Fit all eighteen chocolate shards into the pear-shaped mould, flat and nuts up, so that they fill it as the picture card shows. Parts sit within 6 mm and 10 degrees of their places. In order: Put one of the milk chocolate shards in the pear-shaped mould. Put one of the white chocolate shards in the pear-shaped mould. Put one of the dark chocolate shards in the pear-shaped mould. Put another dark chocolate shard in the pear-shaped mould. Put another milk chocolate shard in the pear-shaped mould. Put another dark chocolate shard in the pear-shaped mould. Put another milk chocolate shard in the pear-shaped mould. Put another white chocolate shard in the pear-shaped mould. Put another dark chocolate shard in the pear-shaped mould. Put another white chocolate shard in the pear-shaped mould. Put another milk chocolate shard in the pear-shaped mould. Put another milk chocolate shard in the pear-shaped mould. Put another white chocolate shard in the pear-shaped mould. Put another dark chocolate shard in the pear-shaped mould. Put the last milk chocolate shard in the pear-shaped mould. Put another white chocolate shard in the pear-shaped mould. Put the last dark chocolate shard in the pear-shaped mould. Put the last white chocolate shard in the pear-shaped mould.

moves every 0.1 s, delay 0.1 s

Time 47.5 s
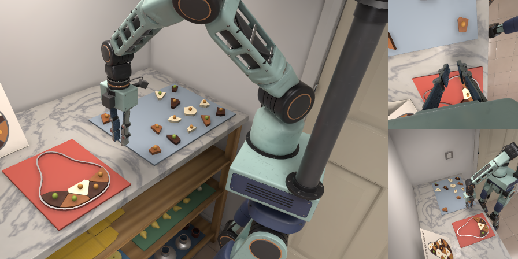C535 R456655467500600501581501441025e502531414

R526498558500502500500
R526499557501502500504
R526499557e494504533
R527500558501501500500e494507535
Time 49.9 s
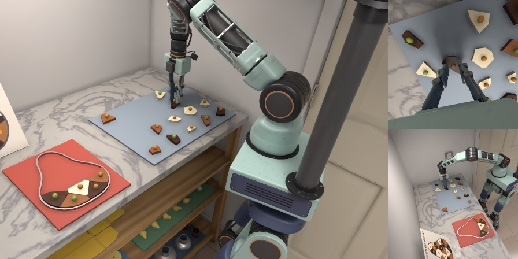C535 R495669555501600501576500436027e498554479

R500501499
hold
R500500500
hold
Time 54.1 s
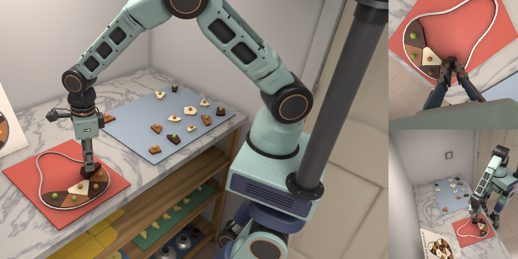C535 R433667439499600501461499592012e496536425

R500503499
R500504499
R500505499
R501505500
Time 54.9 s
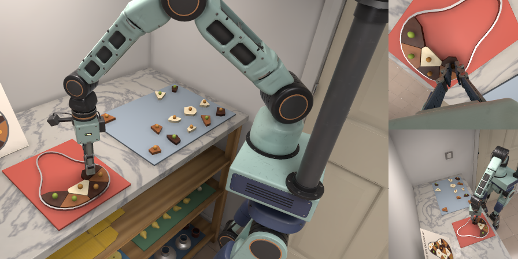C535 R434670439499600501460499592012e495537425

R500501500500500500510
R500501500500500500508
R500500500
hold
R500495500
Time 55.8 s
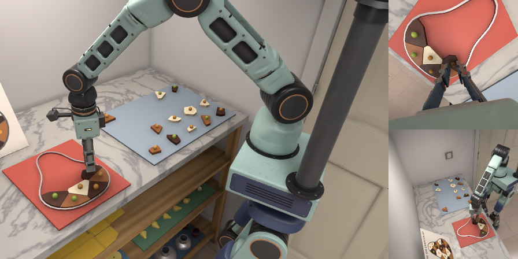C535 R434663441499600501460499592021e499532427

R499481543
R499490554500500499505
R498494561500500499500e495507527
R499496564500499500500e494510529
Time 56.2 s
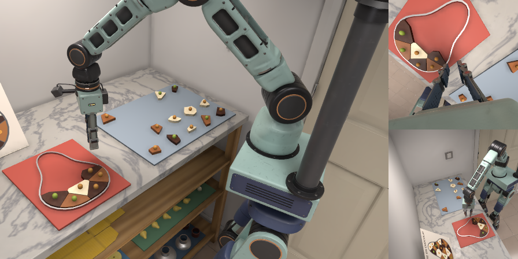C535 R433655461500600501460499592027e499532437

R499499566
R499501567500500500503
R499503565500500500500
R499506563
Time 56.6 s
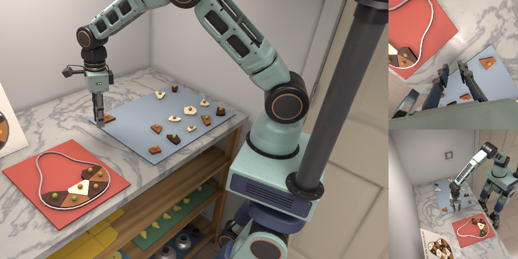C535 R432655489501600500459500591030e495539452

R499508557
R499512548501499501500
R499516536
R499516522
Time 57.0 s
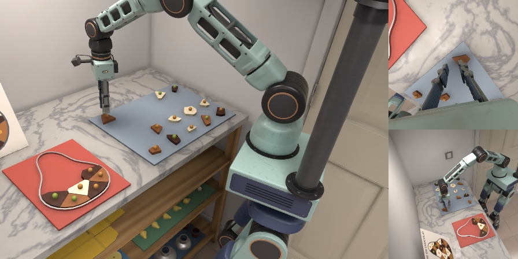C535 R431659512500600500458500591030e493550465

R499510509
R500504501
R500501500500500500500
R500500500
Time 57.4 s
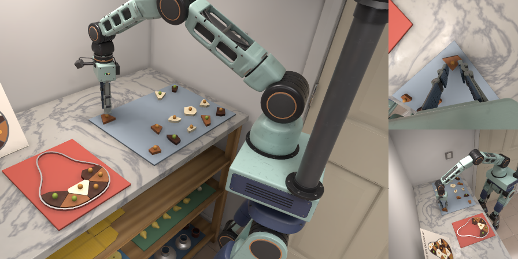C535 R431663516500600501458500591030e492552467

hold
hold
hold
R499510499
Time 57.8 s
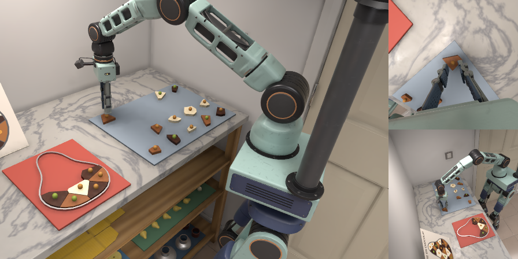C535 R431663516500600500458500591030e492552467

R499518499
R500518499
R500510501500500500470
hold
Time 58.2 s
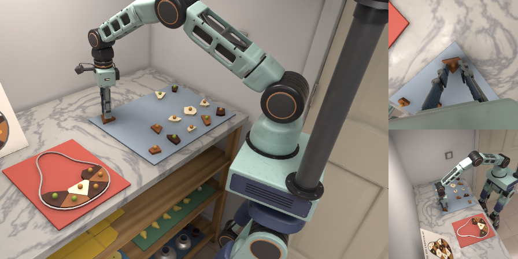C535 R431669515501600500458500591030e491555468

R500501500
hold
hold
hold
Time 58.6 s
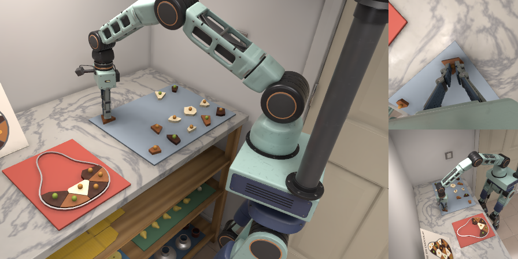C535 R431670516501600500458500591013e491556468

R500499500
R500490500
R500480498500501500500
R499472489500506500500e503482485
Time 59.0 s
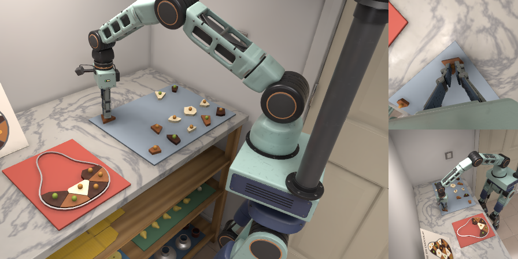C535 R431667516500600500458500591012e492553467

R497470478500513500500
R495477464500520500500
R495486454500526499500
R494492445499532499500
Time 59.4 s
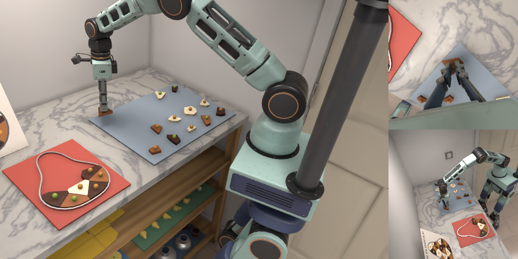C535 R430656504499600501480499598012e493544455

R493494439499535499500
R493496437499536499500
R493498437499537499500
R493500438500536499500e500496454
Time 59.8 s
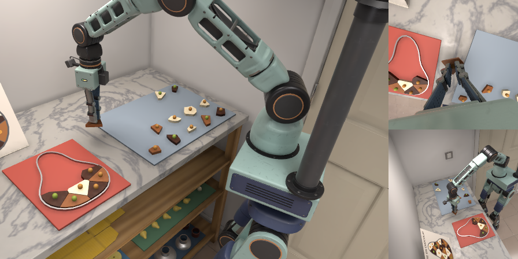C535 R427654478500600500532500595012e493538437

R493502438500536500500e500499454
R493504437500537500500e501502455
R494505440500536499500e502505458
R494507443499534499500e501508462
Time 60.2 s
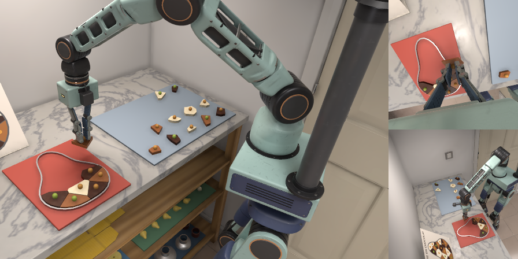C535 R425655451499600501576500564012e494539417

R494510449499530500500
R496514461500523500500
R497516472500517500500
R498519485500509500500
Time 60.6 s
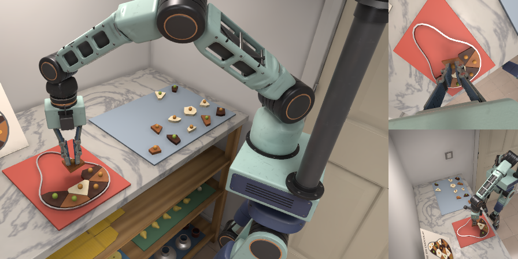C535 R423660431500600501596500529012e494544405

R499519495
R500513500
R500505501
hold
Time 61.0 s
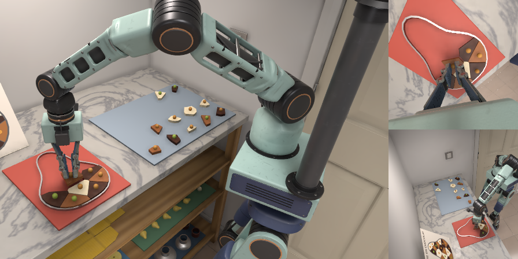C535 R422666429500600501597500524012e492547405

hold
hold
R500500500500501500500
R500501499
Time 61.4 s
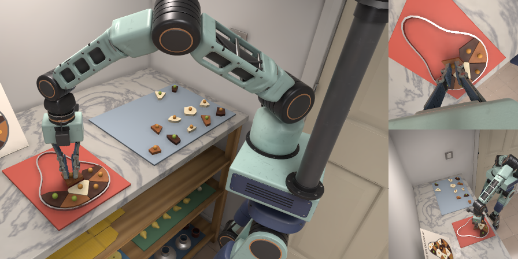C535 R423666429500600501597500524012e492547405

R500503499500501500500
R500503499
R501502500
R501502500
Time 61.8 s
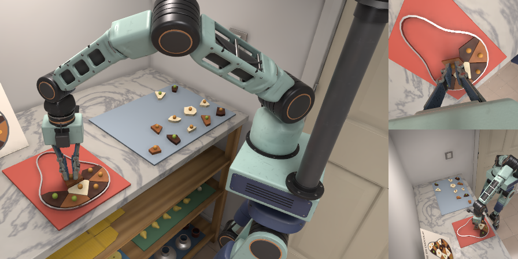C535 R423667429500600501597500523012e492547404

R501504500
R500505500
R500504500
R501503500
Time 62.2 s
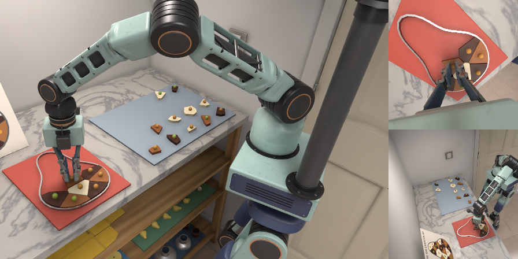C535 R423669429500600501597500523012e492548404

R501503500
hold
hold
R500501500500500500510
R500501500500500500509
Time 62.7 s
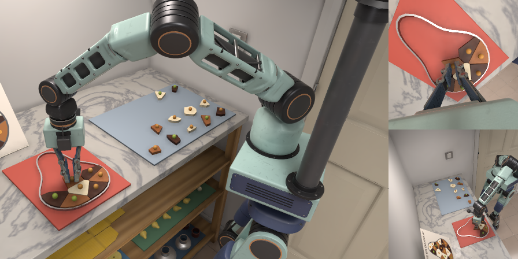C535 R423669429499600501597500523012e491548405

hold
hold
R500495500
R500486500
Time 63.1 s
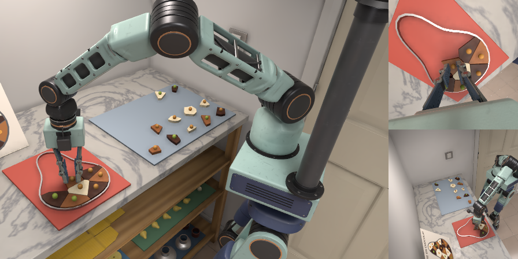C535 R423670429499600501597500523021e492548405

R503478506500498500500
R507474516500494500500
R511477529500489500503
R516484541500484500500
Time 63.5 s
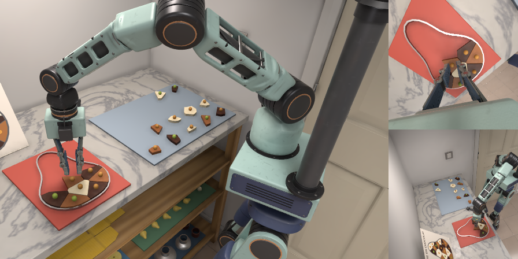C535 R425660433499600501596501529021e495540409

R521491550499480500500e505485529
R523494556499477500500
R524495560500476500500
R525495562501475500500
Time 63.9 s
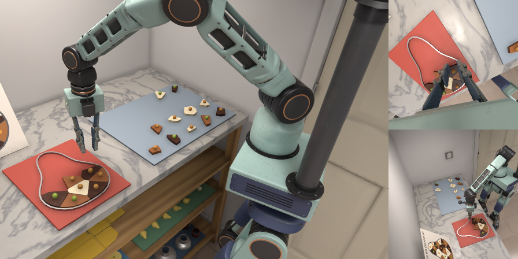C535 R434656456499600500582501557024e498534424

R525496561500475500500
R525497561500475500503
R525498562500475500500
R525499562501475500500
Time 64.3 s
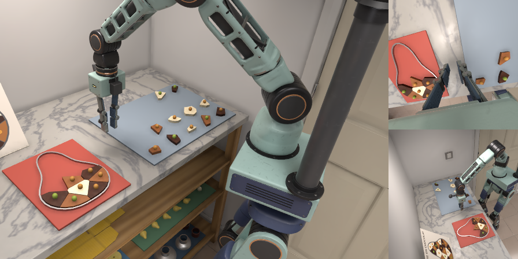C535 R444655483499600500556501583027e500531442

R525499562501475500500
R525500561501476500500e506506537
R526501562501475500503e506509538
R525502563501475500500
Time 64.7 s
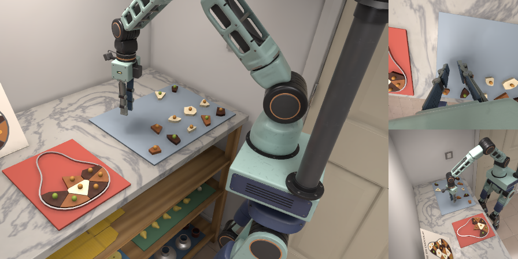C535 R455655510500600500521500598029e503533459

R525503562501475500500
R525504562501475500500
R525504562501476500500
R525505562501476500500
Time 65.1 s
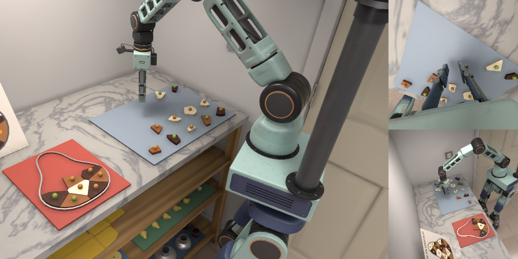C535 R465656537501600500484500599030e507540477

R525506560501476501500
R523507554501478501500
R519509545501482500500
R513512534501487500500
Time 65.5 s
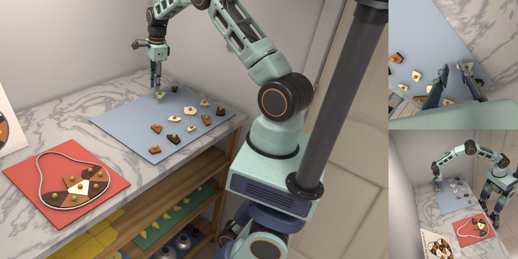C535 R475659562501600500452501588030e514552494

R508511521501492500500
R504507509
R500504501
R499501499501500501500
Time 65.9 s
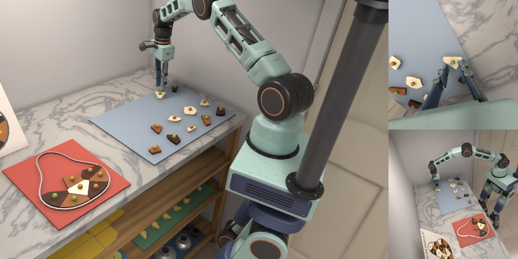C535 R478663569501600500443501582030e515557498

hold
hold
hold
R499511499
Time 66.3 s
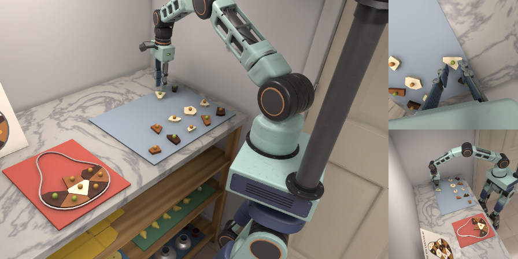C535 R478663569500600501443500582030e515556498

R500519499e494509501
R500519499
R500511500500500500470
R500504500
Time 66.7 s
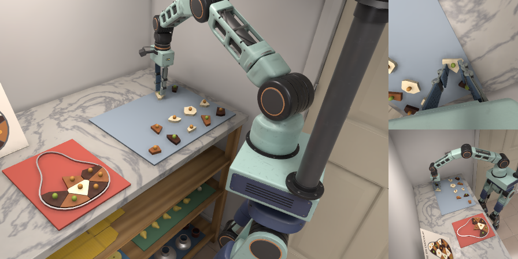C535 R478670569501600501443500582030e513559498

hold
hold
hold
hold
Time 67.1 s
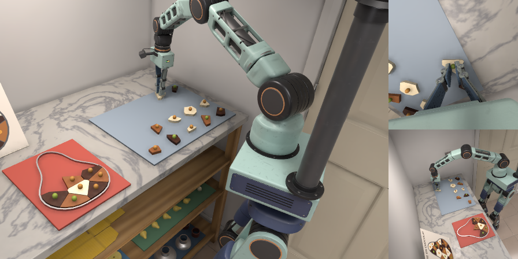C535 R478670569500600501443500582012e513559498

R500499500
R500490500
R499480498500501500500
R496474490500505500500
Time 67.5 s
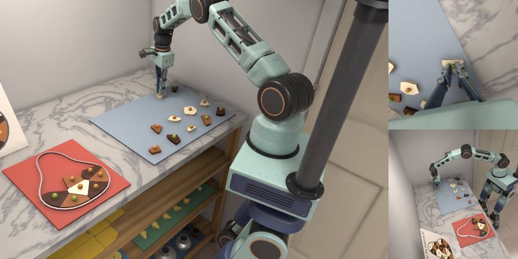C535 R478668569500600501443500582012e514557497

R491474479500511499500
R484480467499518499500
R479488457499524499500
R476493448499529499500
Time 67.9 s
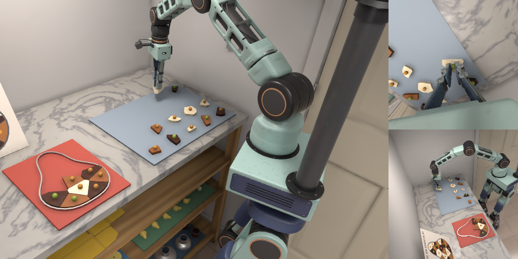C535 R473658558500600501461500592012e510546487

R474494442499532499500
R473494441499533500500e482482458
R474495442499533500500
R473496441498534499500
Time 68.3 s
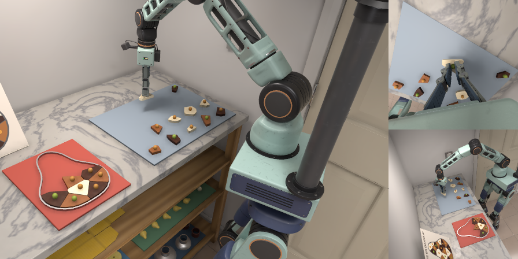C535 R461655530500600500514500599012e504538469

R473497442499534499500
R473498441499534500500
R474499440499533500500
R474499442499533499500e488499458
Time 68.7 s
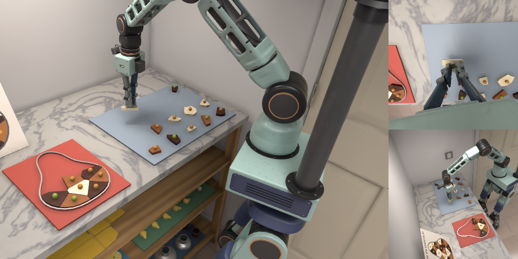C535 R451654508500600500556500583012e499534451

R474500443499533499500e489502457
R473501442499533500500e491503458
R474502442500533500500
R474502442500534499500
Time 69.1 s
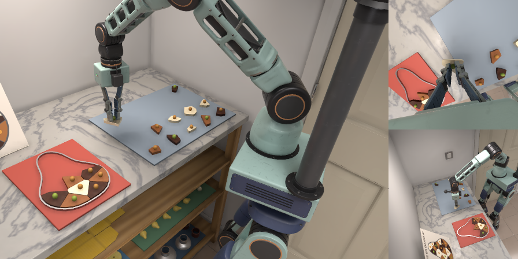C535 R440654483499600500589501547012e496535432

R474503442500534499500
R473503442500533500500
R474504442499533500500
R473505442500534500500
